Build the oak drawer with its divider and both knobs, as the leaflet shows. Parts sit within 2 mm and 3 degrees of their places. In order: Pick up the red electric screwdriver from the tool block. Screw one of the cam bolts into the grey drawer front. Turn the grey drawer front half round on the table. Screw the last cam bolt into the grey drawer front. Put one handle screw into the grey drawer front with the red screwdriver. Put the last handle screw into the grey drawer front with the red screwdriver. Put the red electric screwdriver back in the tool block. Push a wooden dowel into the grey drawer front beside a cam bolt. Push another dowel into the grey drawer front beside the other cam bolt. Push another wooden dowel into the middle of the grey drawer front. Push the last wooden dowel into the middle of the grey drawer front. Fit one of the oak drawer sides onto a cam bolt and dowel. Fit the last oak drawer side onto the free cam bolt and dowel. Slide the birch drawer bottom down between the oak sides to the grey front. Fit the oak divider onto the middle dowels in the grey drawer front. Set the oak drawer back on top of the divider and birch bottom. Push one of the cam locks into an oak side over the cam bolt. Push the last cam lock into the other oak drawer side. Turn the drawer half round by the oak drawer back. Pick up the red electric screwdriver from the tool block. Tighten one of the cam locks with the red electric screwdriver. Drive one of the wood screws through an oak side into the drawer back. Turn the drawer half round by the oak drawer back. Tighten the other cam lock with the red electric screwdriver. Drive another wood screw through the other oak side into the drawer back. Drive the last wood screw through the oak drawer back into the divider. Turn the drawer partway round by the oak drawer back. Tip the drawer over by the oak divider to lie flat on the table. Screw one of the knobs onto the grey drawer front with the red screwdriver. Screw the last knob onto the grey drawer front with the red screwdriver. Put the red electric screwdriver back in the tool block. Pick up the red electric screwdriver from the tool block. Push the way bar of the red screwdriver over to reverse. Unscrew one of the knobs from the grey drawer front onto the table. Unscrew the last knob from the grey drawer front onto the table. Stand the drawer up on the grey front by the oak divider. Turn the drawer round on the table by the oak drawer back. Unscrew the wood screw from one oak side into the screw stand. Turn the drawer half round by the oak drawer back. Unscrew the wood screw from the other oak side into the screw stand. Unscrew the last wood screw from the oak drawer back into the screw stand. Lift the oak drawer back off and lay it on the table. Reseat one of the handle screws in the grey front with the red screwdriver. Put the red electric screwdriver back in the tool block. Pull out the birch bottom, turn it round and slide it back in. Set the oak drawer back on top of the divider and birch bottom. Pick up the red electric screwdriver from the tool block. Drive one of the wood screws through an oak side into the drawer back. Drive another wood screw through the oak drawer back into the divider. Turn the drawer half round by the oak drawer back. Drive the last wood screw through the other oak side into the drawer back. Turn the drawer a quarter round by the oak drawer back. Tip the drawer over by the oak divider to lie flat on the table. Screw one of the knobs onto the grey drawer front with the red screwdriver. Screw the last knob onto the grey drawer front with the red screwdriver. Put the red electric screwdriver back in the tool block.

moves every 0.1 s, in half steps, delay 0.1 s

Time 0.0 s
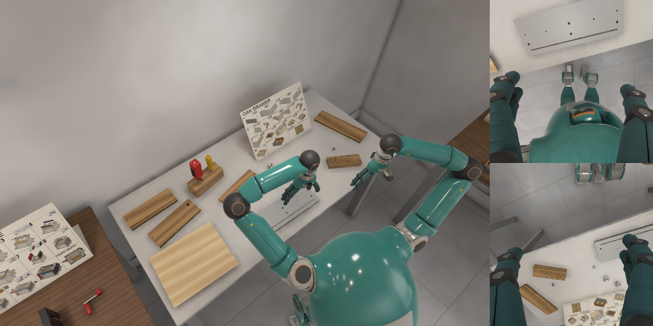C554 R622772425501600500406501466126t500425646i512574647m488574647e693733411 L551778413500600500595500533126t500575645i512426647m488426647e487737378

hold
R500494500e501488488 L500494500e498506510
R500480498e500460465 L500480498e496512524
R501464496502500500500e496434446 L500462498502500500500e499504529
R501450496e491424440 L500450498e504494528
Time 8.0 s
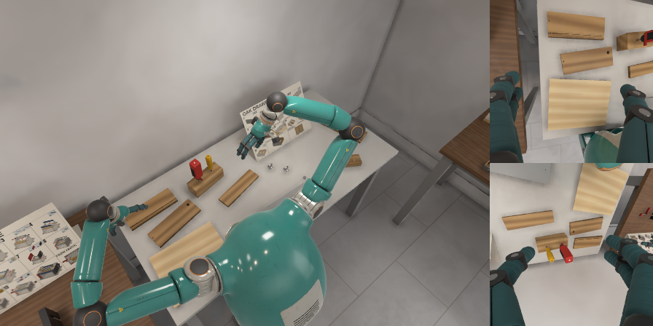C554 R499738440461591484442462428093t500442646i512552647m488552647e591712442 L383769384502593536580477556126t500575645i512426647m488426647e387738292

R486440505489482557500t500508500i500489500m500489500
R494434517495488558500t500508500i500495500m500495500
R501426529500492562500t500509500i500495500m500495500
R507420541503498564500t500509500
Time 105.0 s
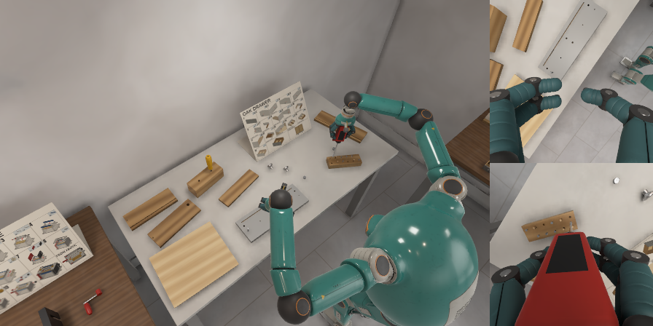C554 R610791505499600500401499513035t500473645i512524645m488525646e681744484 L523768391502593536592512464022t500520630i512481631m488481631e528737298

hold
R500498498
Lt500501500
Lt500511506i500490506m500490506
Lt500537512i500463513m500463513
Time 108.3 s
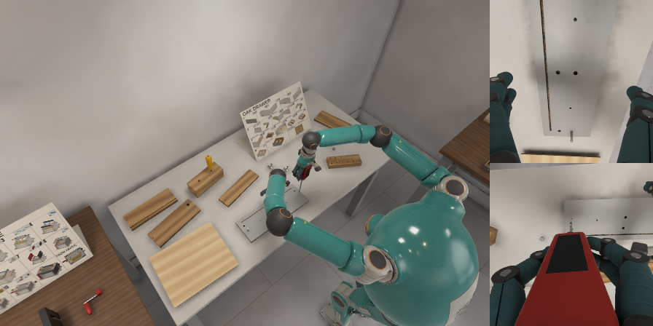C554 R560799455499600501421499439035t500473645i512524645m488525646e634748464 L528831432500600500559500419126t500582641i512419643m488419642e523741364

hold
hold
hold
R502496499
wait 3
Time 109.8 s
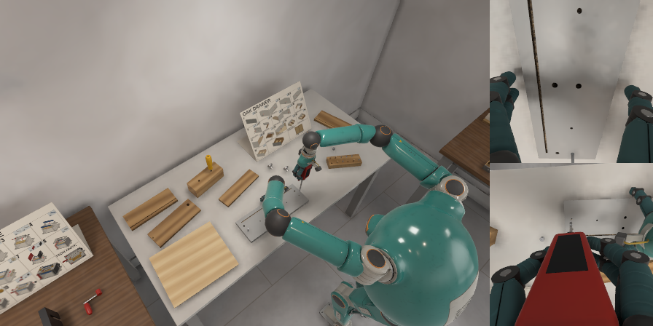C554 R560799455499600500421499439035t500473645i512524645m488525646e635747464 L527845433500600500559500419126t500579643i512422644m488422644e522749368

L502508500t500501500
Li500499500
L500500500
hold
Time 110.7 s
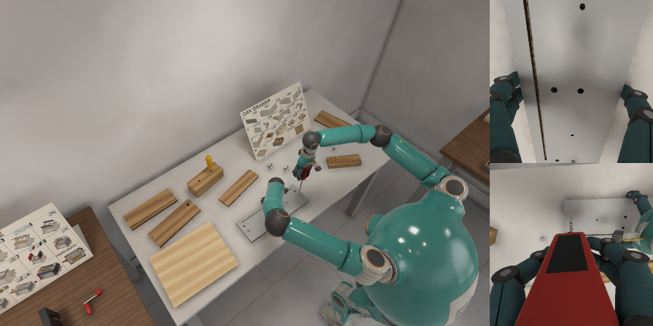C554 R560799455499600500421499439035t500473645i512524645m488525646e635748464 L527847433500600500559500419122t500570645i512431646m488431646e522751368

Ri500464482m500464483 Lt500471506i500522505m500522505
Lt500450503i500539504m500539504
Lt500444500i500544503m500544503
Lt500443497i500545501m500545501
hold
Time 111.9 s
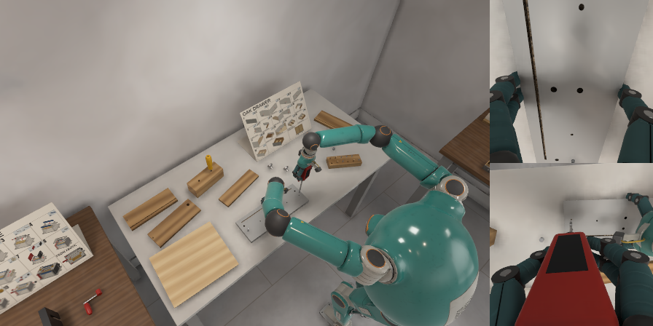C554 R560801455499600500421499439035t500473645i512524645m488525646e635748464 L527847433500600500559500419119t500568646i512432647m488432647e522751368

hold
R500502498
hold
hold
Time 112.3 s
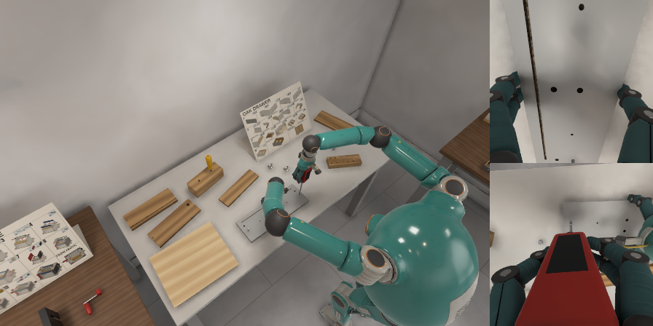C554 R561803454499600500420499439035t500473645i512524645m488525646e635750465 L527847433500600500559500419119t500568646i512432647m488432647e522751368

hold
R501500502
hold
hold
hold
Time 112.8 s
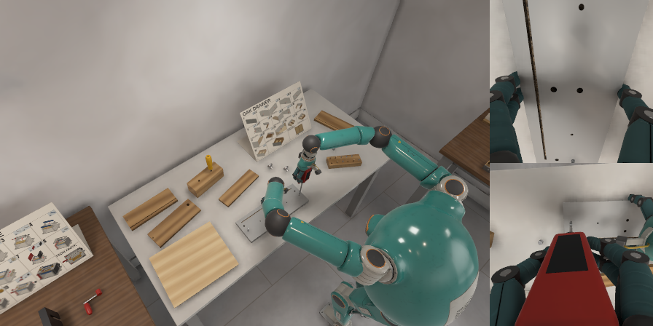C554 R561803454499600500420499439035t500473645i512524645m488525646e635750465 L527847433500600500559500419119t500568646i512432647m488432647e522751368

R498500500
R496500499
R498500500
hold
R500498500
hold
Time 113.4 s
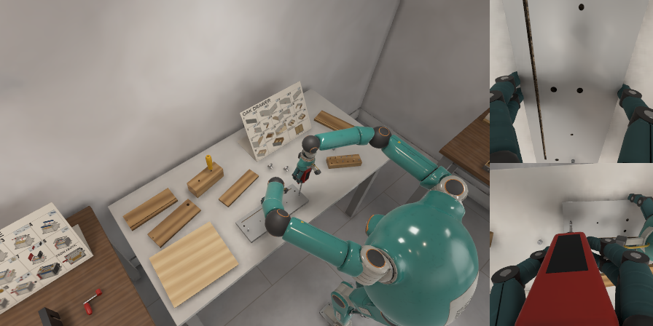C554 R560804454499600500420499439035t500473645i512524645m488525646e634750465 L527847433500600500559500419119t500568646i512432647m488432647e522751368

hold
R500500500
R500502500
R500504500
R500504498
R500502498
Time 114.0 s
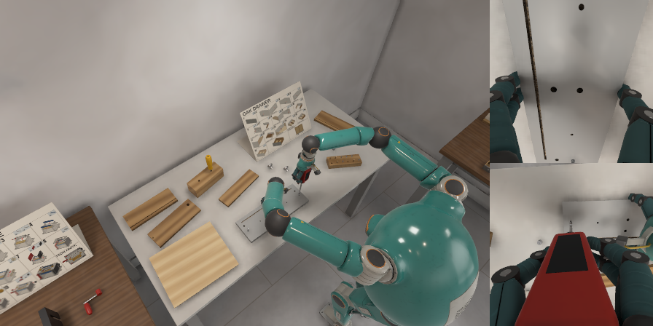C554 R560804454499600500420499439035t500473645i512524645m488525646e634751465 L527847433500600500559500419119t500568646i512432647m488432647e522751368

R500502500
R500504500
R500504500
R500502500
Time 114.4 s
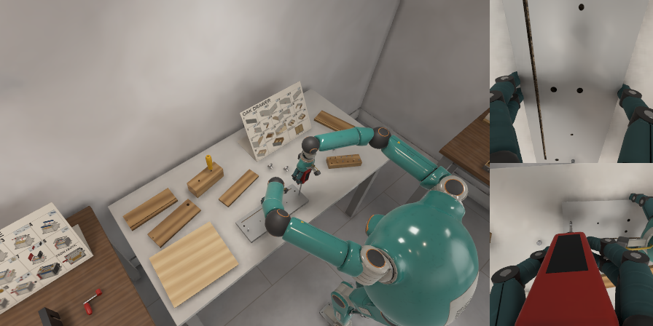C554 R560806454499600500420499439035t500473645i512524645m488525646e634751465 L527847433500600500559500419119t500568646i512432647m488432647e522751368

R500502500
hold
R500498500 L500500500500500500500
hold
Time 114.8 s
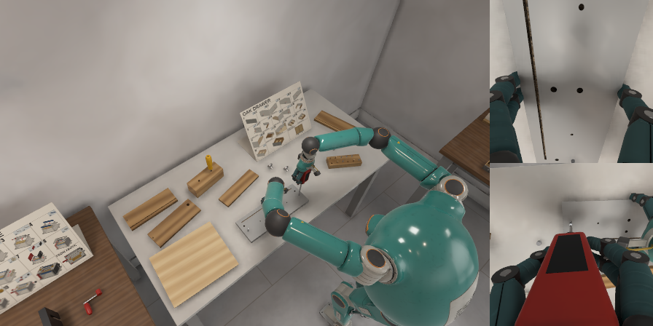C554 R560806454499600500420499439035t500473644i512524645m488525646e634751465 L527847433500600500559500419119t500568646i512432647m488432647e522751368

hold
hold
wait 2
R500500498
R500502498
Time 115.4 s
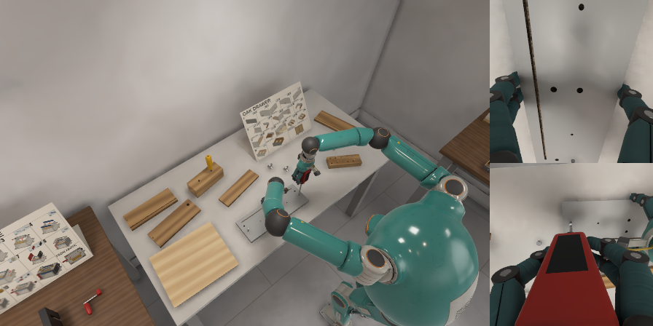C554 R560806454499600500420499439035t500473645i512524645m488525646e634751465 L527847433500600500559500419119t500568646i512432647m488432647e522751368

R500504500
hold
R502506500 Lt500445498i500546501m500546501
Ri500465483
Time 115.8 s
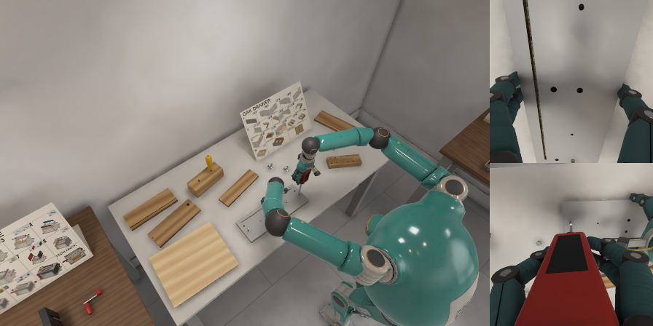C554 R560806454499600500420499439035t500473644i512524645m488525646e634751465 L527847433500600500559500419119t500568646i512432647m488432647e522751368

hold
hold
hold
R500508500
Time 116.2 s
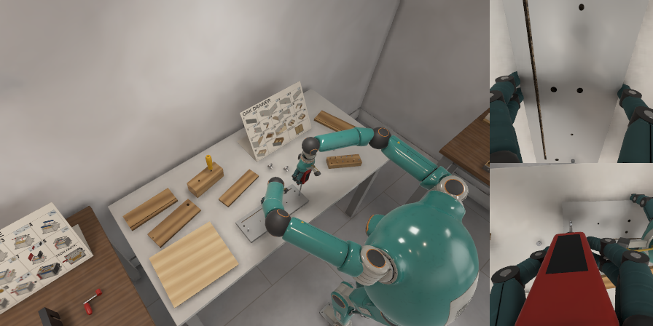C554 R560806454499600500421499439035t500473644i512524645m488525646e634752465 L527847433500600500559500419119t500568646i512432647m488432647e522751368

R500510500
R500512500
R500514502
hold
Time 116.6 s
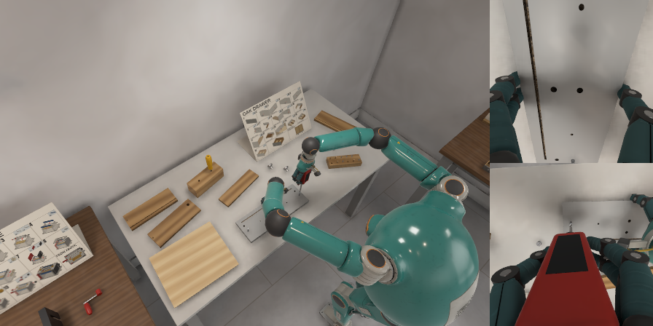C554 R560806454499600501421499439035t500473644i512524645m488525646e634752465 L527847433500600500558500419119t500568646i512432647m488432647e522751368

hold
hold
R500516500
R500520500
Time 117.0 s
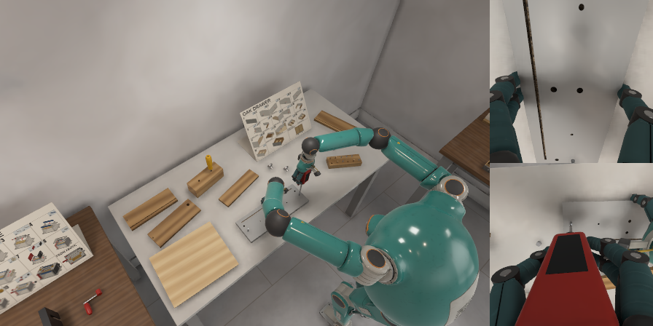C554 R560807454499600500421499439035t500473644i512524645m488525646e634752465 L527847433500600500559500419119t500568646i512432647m488432647e522751368

R500524500
R500526502
R500526502t500544475i500467486m500465485
R500528502
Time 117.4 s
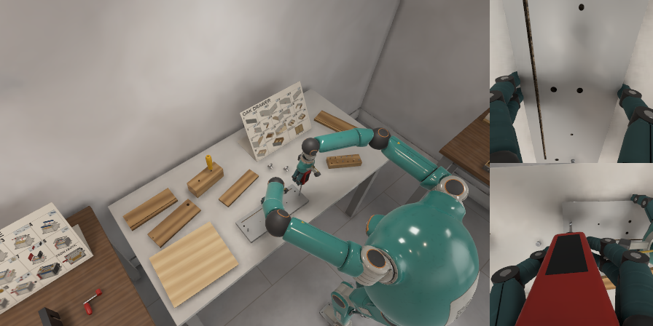C554 R560807454499600501421499439035t500473644i512524645m488525646e634752465 L527847432500600500558500419119t500568646i512432647m488432647e522751368

hold
R500528502
hold
R500528502
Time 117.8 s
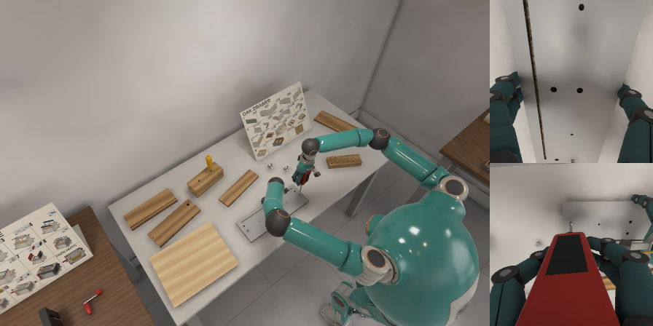C554 R560808454499600501421500438035t500473644i512524645m488526646e634753465 L527847432500600500558500419119t500568646i512432647m488432647e522751368

hold
hold
R500526502
hold
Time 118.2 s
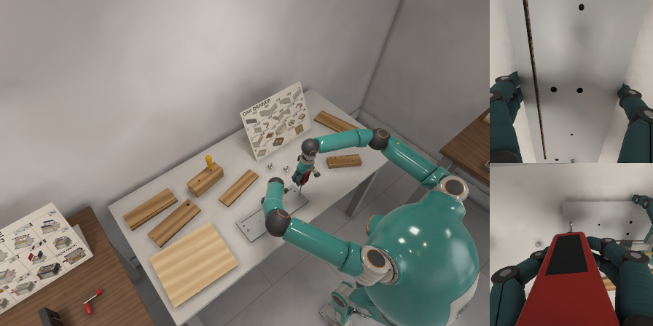C554 R560808454499600501421500438035t500473644i512524645m488526646e634753465 L527847432500600500558500419119t500568646i512432647m488432647e522751368

hold
hold
R499526504
R499528504
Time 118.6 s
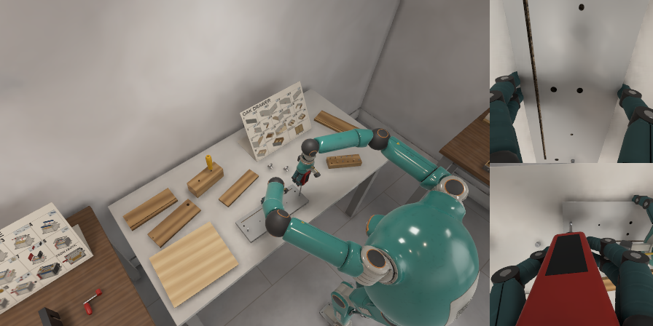C554 R560808454499600501422500438035t500473644i512524645m488526646e634753465 L527847432500600500558500419119t500568646i512432647m488432647e522751368

hold
R500530502
hold
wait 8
R499516504
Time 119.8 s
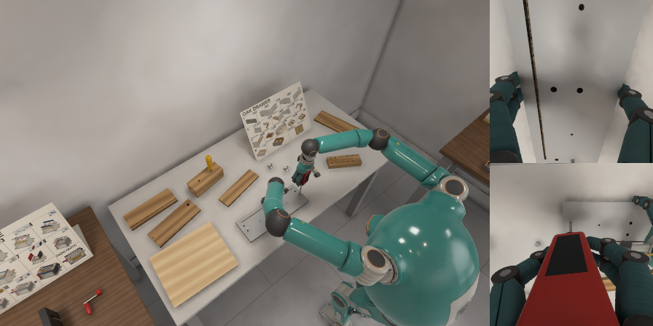C554 R560808454499600501422500437035t500473644i512524645m488526646e634753465 L527847432500600500558500419119t500568646i512432647m488432647e522751368

R499502504
R499490504
R500478502
R500480500
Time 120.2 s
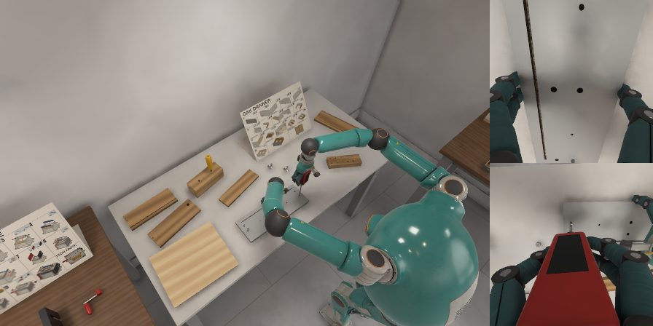C554 R560808454500600500421500438035t500473644i512525646m488526646e634753465 L527847433500600500558500419119t500568646i512432647m488432647e522751368

R500490500
hold
hold
hold
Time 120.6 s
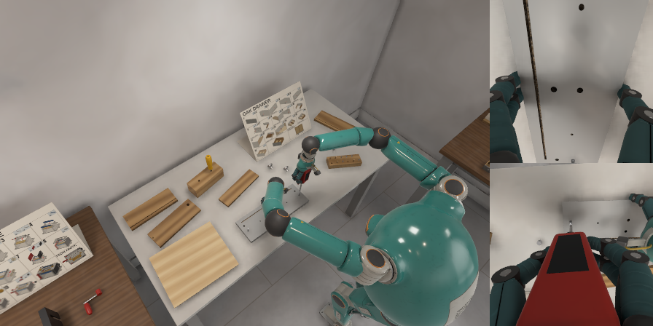C554 R560805454499600501421499439035t500473644i512525646m488526646e634751465 L527847433500600500559500419119t500568646i512432647m488432647e522751368

hold
R500502498
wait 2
Lt500446498i500547501
R500500500
hold
Lt500472504i500524504m500523504
Lt500499500i500500501m500500501
Lt500501500i500498500m500498500
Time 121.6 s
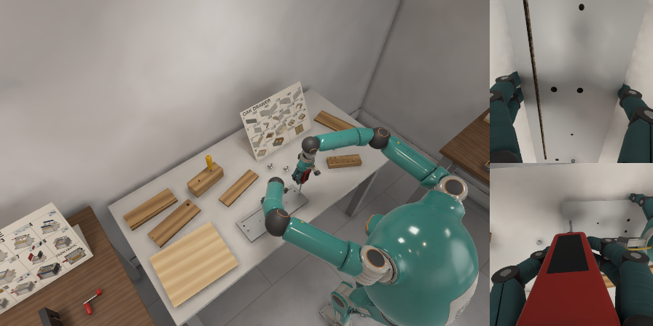C554 R560805454499600501420499439035t500473644i512525646m488526646e634752465 L527847433500600500559500419120t500569646i512432647m488432647e522751368

Lt500502500i500498500m500498500
Lt500503500i500498500m500498500
Lt500508499i500493498m500493498
Lt500509497i500491496m500491496
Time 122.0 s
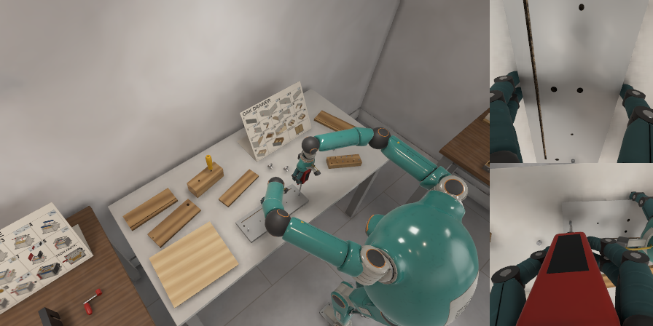C554 R560805454499600500420499439035t500473644i512525646m488526646e634752465 L527847433500600500559500419126t500573645i512428646m488428647e522751368

Li500494498m500494498
Lt500502499m500497499
hold
Lt500499500
hold
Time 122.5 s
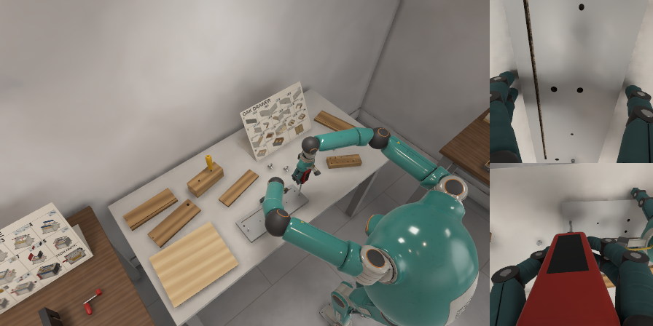C554 R560805454499600500420499439035t500473644i512525646m488526646e634752465 L527847433500600500559500419126t500581643i512421644m488421644e522751368

hold
hold
Ri500465485
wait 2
R503486503 L500486500
R510474509 L500470500
R531468526 L500446498
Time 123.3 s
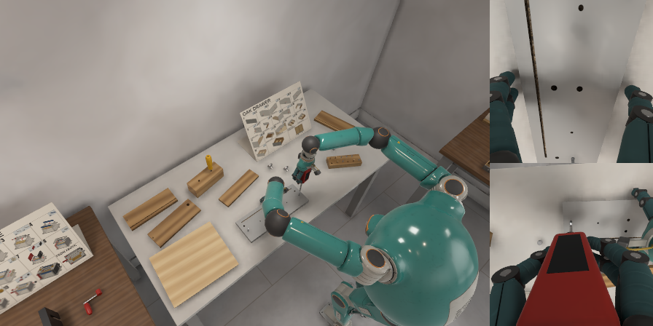C554 R560804455499600501421499439035t500473644i512525646m488526646e634751465 L527845433500600500559500419126t500580643i512421644m488421644e522750368

R553472545 L500428492502500500500
R575482565e574488550 L498412481506500499500e493448453
R589492576e590492556 L498404465509500498500
R596496582e597496551 L496402448511500498500
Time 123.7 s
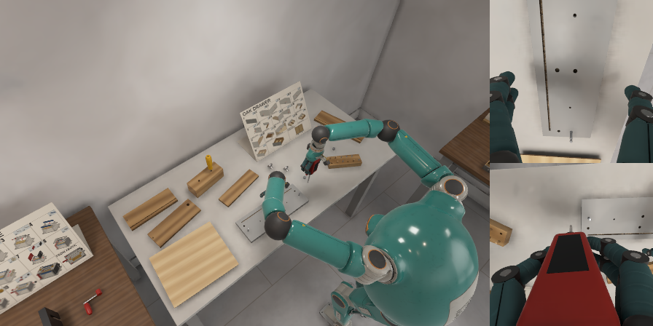C554 R573799466499600501420499439035t500473644i512525646m488526646e645749472 L527829430500600503559502419126t500580643i512421644m488421644e521742361

R596500582e597500543 L494402437515500499500
R595496584 L493396433516500500500
R597502584 L494400429516500500500
R595498584500500498500 L493400433516500500500
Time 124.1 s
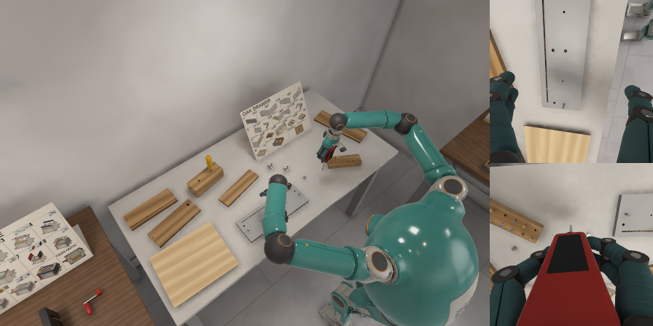C554 R594799483498600501421499439035t500473644i512525646m488526646e666748482 L526807417500599515559511420126t500580643i512421644m488421644e520733338

R595496584 L493400433515500497500
R594498580e583498507 L495402435515500497500
R592498579e578494502 L493402435515500499500
R585502573e566498499 L494406437515500499500
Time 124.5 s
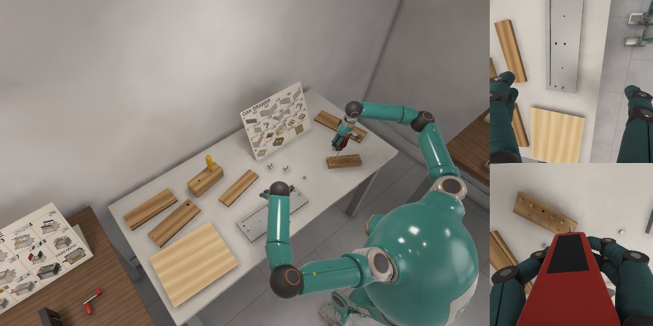C554 R615799501499600501420500439035t500473644i512525646m488526646e686749485 L524785402501596527559521422126t500580643i512421644m488421644e523732314

R577506567e554504498 L495414443515500499500
R555512548e535504498 L495436458511500498500
R529510525 L496460472504500499500
R510508509 L497482487
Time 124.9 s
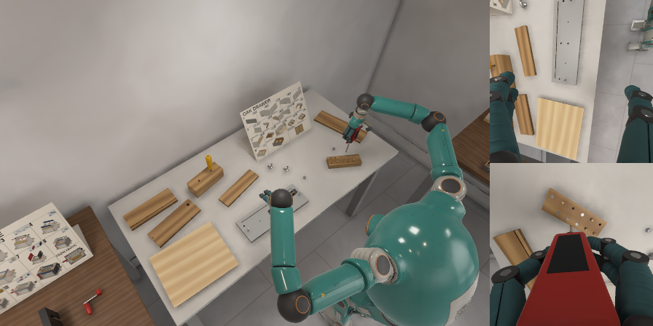C554 R628801513499600501420500439035t500473644i512525646m488526646e698750485 L523770392501593536559528424126t500580643i512421644m488421644e527736299

L499496498500500500500
hold
R500496500 L500500500
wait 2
R498496500
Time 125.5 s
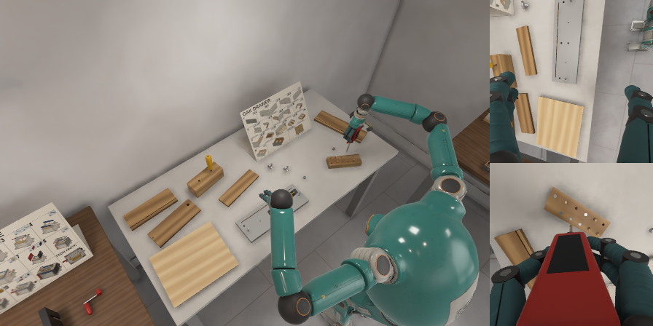C554 R630802514499600501420500439035t500473644i512525646m488526646e699750485 L523768391501593536559529424126t500580643i512421644m488421644e528736298

hold
hold
R500496500498500500500
hold
R500498500500500500500
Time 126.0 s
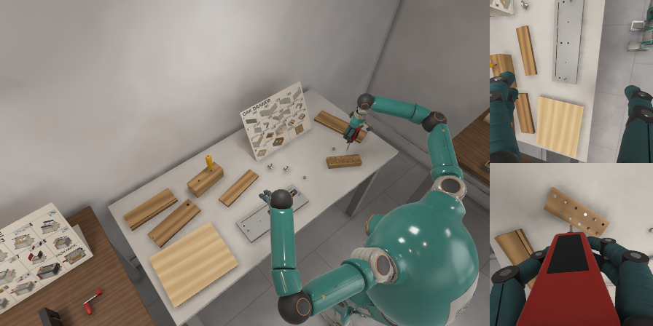C554 R629802514499600501420500439035t500473644i512525646m488526646e698750485 L523768391501593536559529424126t500580643i512421644m488421644e528736298

R501502496
R504510493
R508518492
R510520492
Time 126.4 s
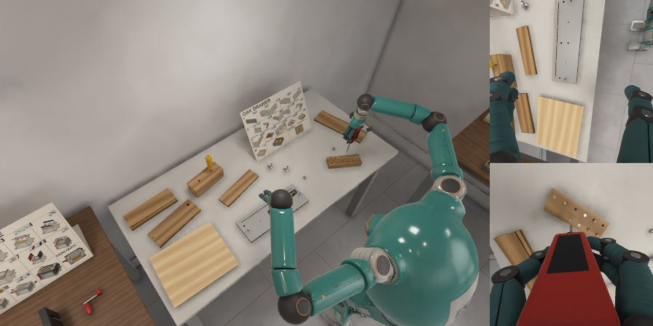C554 R630802514499600501420500439035t500473644i512525646m488526646e699750485 L523768391501593536559529424126t500580643i512421644m488421644e528736298

R506516493
R501506496
hold
hold
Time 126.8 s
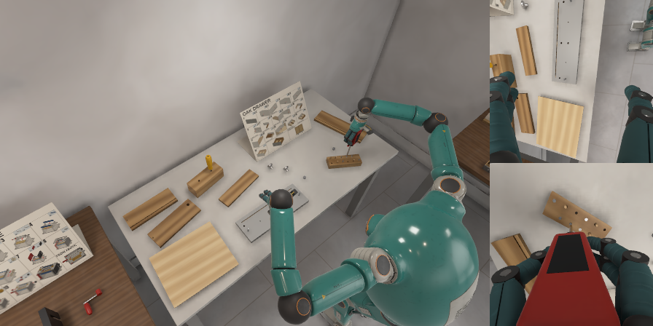C554 R631806512499600501420500439035t500473644i512525646m488526646e701751485 L523768391501593536559529424126t500580643i512421644m488421644e528736298

R502500499
hold
hold
R500498500
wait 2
R500500500
R500504500
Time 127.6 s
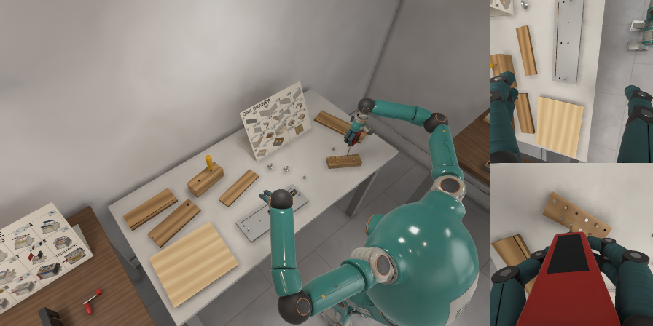C554 R631807512499600501420500439035t500473644i512525646m488526646e701752485 L523768391501593536559529424126t500580643i512421644m488421644e528736298

R500506500
R500506500
R500506498
R500508498
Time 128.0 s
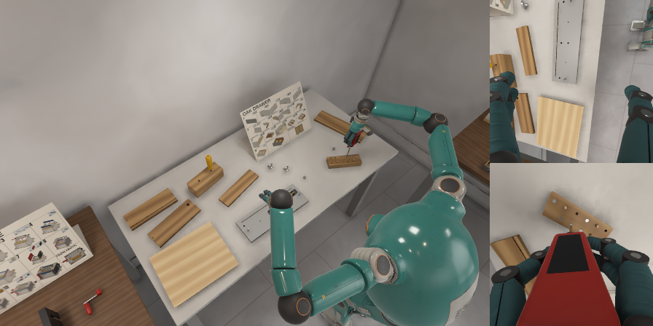C554 R631808512499600501420500439035t500473644i512525646m488526646e701752485 L523768391501593536559529424126t500580643i512421644m488421644e528736298

R500508500
hold
hold
hold
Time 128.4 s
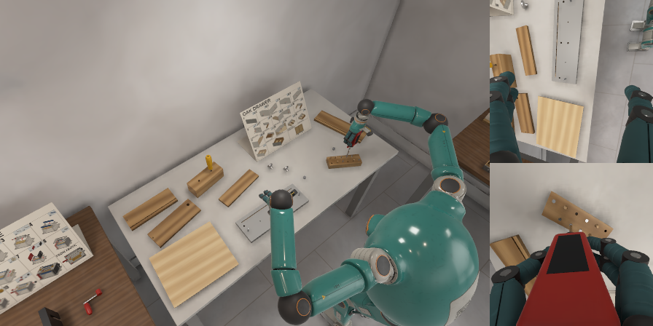C554 R631809512499600501420500439035t500473644i512525646m488526646e701752485 L523768391502593536559529424126t500580643i512421644m488421644e528736298

hold
R500498500
R500492500
R500476500
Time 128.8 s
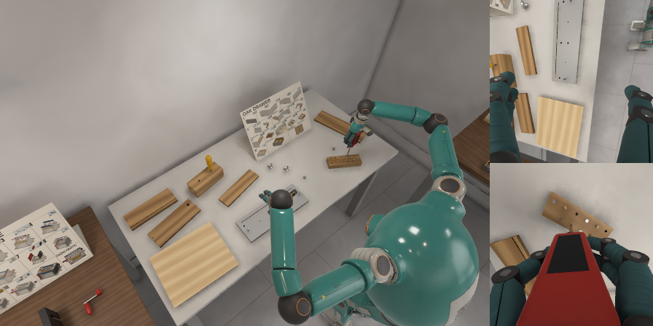C554 R631809512499600501420500439035t500473644i512525646m488526646e701752485 L523768391502593536559529424126t500580643i512421644m488421644e528736298

R500458500
R498450500
R498454500
R498466500t500543476i500465484
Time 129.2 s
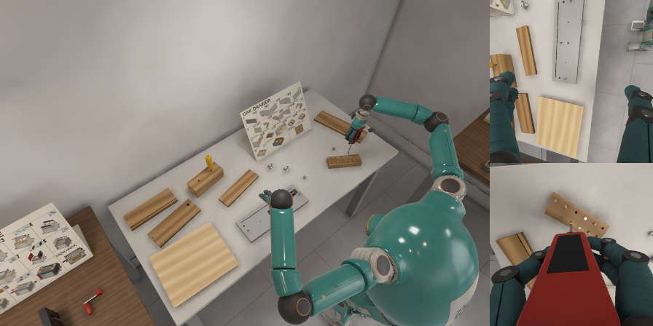C554 R631800512499600501420500439035t500473644i512525646m488526646e701750485 L523768391501593536559529424126t500580643i512421644m488421644e528736298

R500478500
hold
hold
hold
